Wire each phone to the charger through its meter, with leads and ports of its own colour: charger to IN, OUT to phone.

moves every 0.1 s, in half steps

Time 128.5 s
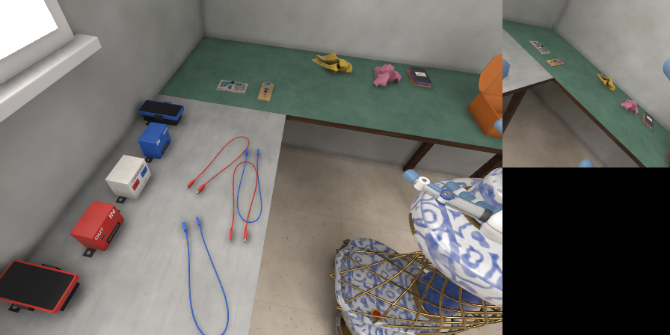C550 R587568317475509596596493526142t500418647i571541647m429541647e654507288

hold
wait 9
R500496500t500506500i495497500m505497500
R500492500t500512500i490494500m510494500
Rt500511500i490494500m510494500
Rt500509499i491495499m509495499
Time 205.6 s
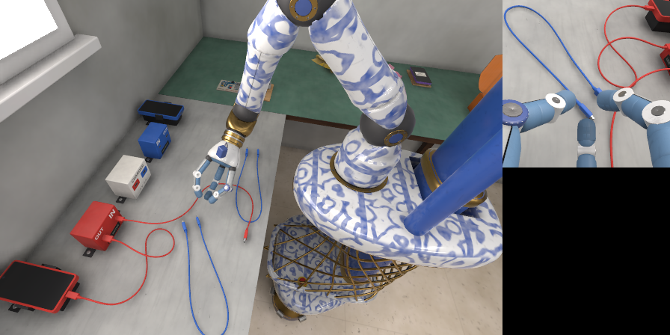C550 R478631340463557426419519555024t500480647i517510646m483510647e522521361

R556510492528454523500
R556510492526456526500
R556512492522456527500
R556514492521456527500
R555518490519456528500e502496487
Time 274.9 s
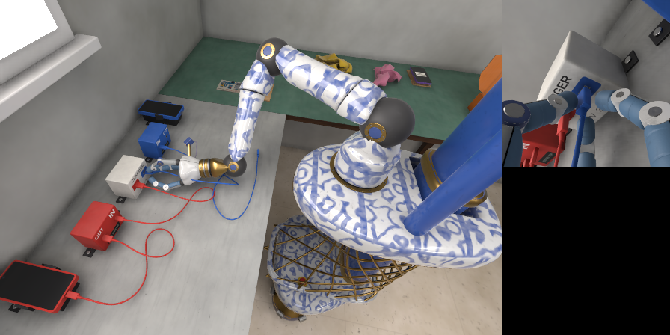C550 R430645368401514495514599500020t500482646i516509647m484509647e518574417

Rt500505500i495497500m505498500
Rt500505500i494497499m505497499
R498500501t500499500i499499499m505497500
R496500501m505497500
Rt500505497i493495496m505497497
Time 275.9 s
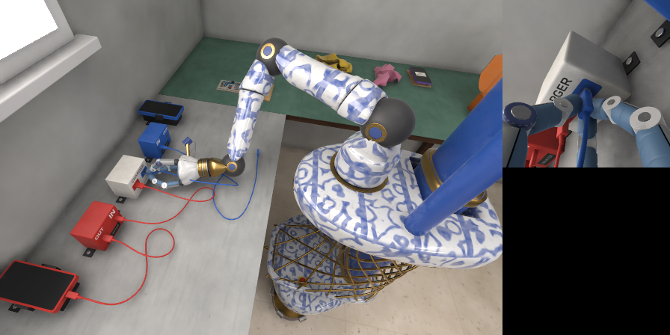C550 R429645368401514494514599501004t500488646i506507645m493505645e517574417

R489502505t500521488i482483485m522485482
R487502506500500500500
R487502506i483483485m521484482
R485502506
R485502506
R483502507i484482485
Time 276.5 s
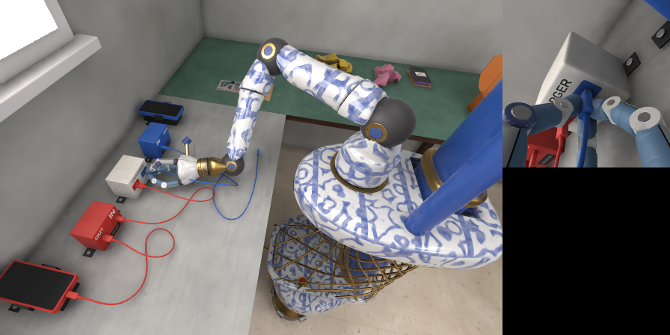C550 R429645368401514494514599501003t500488646i505506645m493505645e518574417

Ri479485482m522486482
R483500507
hold
R483502507
hold
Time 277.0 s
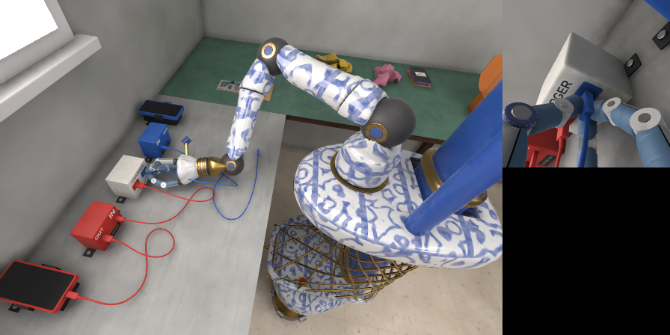C550 R429645369401514494514599501003t500489645i504507644m493505645e518574417

hold
R485502504t500522487i478482481m525484480
R482502503t500524485i476481478m527483477
R482502501i476481477
R482504501
R484504501
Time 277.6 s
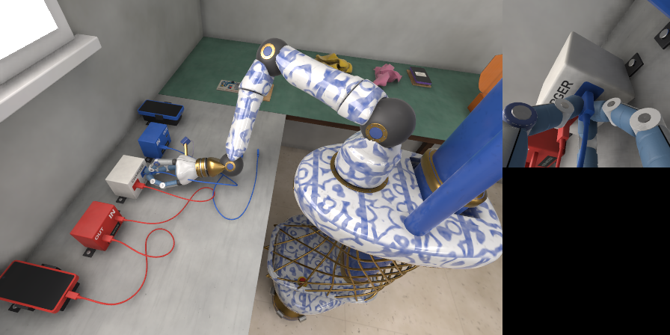C550 R428645368401514494514599501003t500489645i504507644m493506645e517575417

R484504501
hold
R484502503
hold
hold
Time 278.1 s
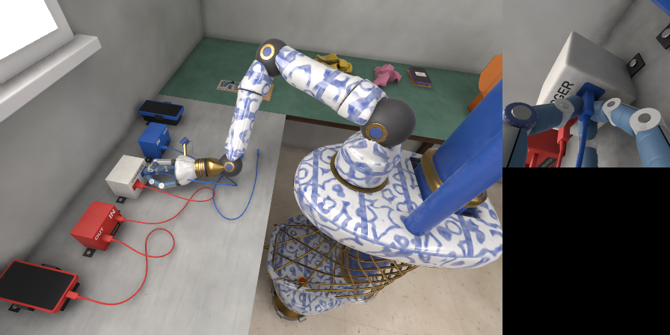C550 R427645368401514494514599501003t500489645i504507644m493506645e517575417

hold
R492502502t500513494i487489491m515490490
R496500499t500500501i499500500m501500500
R498500499t500499500i501500500m499500500
R499500498t500499499i501500499m499500499
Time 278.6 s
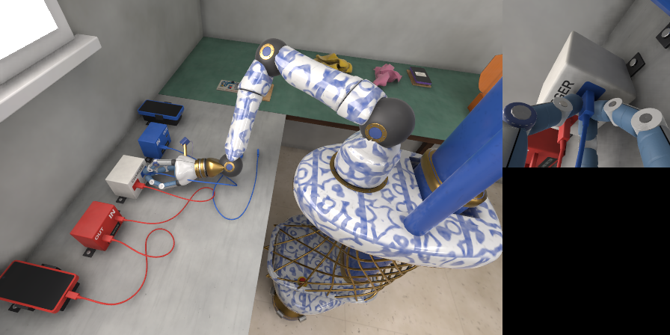C550 R428645368401514494514599501007t500487646i505509645m491507646e517575417

R502502499t500498499i502500499m499500499
R506502500t500498499m499501499
R511502501t500498500i503501500m498501500
R516504504t500498500i502501500
R517502516t500499500
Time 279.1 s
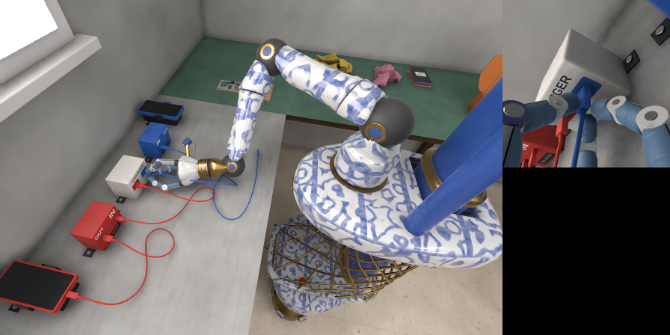C550 R430645368401514494514599501012t500483645i508510644m489508645e517575417

R519500528
R520488534t500501499
R520476532t500501500i502500500m499501500e522468517
R522450527t500500501i505500502m497501501e527446515
R525432520t500499501i506500502m496501501e533432513
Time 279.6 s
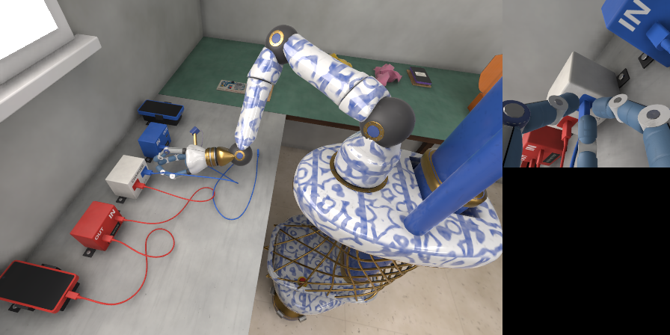C550 R436638376401514494514599501015t500484646i511510645m488509645e523568422

R526432511t500498501i505500502m496501501e532434509
R522444504i504500501
R515468500
hold
hold
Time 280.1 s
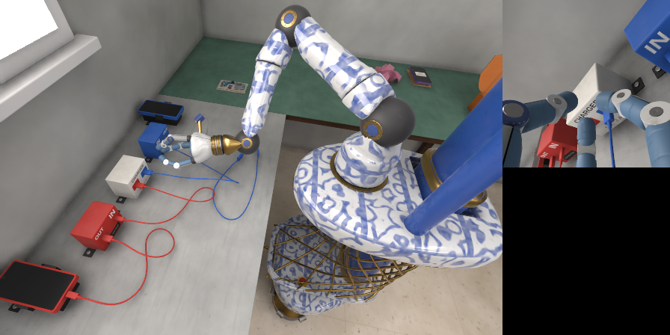C550 R440629377401514494514599501020t500482646i515510646m484509646e529557423

hold
B499498500
B497491500
B493480500
B489470500
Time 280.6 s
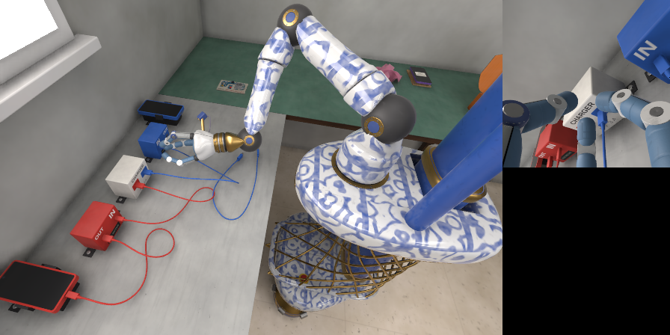C550 R442629381401514494514599501020t500482646i515510646m484509646e531557427

B487463501
B486459501
B485458501
B485460500
B487465500
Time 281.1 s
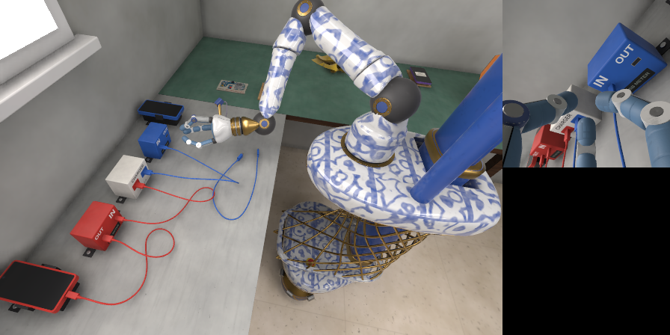C550 R454629400401514494514599501020t500482646i515510646m484509646e542557445

B491473500
B494483500
B497493500
hold
hold
